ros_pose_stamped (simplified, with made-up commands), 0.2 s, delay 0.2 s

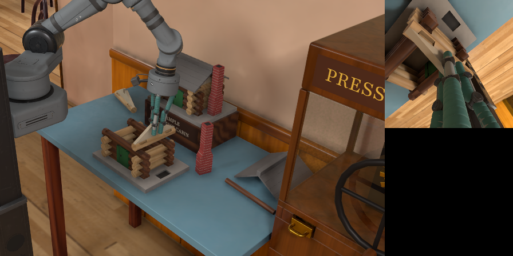R 390 -207 171, -16 0 -99, -1 -100 0, 18. Base. Camera -585 -1221 997, 65 57 -50, 69 -73 7
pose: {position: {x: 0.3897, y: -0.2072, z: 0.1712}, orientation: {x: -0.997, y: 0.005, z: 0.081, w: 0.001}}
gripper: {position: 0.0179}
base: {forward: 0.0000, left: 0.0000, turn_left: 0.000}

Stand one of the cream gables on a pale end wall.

pose: {position: {x: 0.3899, y: -0.2064, z: 0.1673}, orientation: {x: -0.996, y: 0.005, z: 0.084, w: 0.003}}
gripper: {position: 0.0090}
base: {forward: 0.0000, left: 0.0001, turn_left: 0.000}
